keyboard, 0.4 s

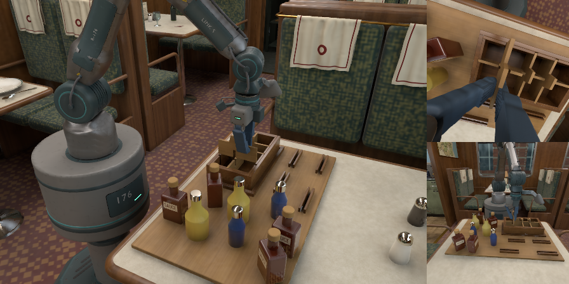R 85 510 845, 0 100 0, 46 0 89, 5. Base. Camera 619, -1 50 87, 100 1 0

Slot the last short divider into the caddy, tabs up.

> f10 x5
